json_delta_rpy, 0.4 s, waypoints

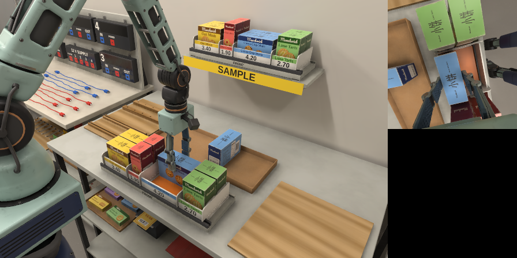R 434 -76 105, 1 -1 -100, -100 -2 -1, 56. Base. Camera -111 -559 665, 67 52 -52, 61 -79 -1

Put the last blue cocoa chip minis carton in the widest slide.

{"arm": {"position": {"x": 0.0, "y": 0.0, "z": 8.5}, "rotation": {"roll": 0.0, "pitch": 0.1, "yaw": 0.1}, "grip": 0.50}, "base": {"forward": 0.0, "left": 0.2, "turn_left": 0.0}}
